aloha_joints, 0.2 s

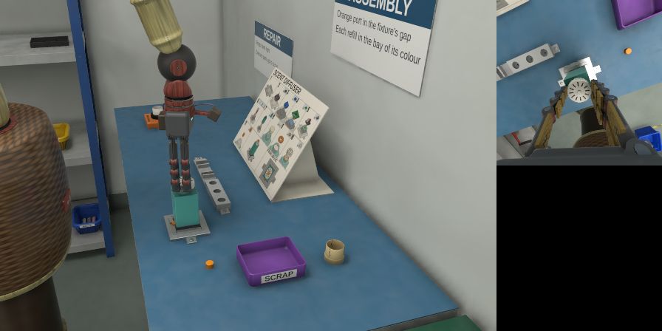R joints -6 12 46 103 0 19 -166, 465 47 141, 0 0 -100, -14 -99 0, 49. Torso joints 366. Base. Camera 505 -951 670, 10 89 -45, 99 -11 1
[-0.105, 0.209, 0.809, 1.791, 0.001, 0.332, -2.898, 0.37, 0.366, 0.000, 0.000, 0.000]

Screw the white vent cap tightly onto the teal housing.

[-0.105, 0.215, 0.812, 1.787, 0.002, 0.324, -2.898, 0.34, 0.366, 0.000, 0.000, 0.000]
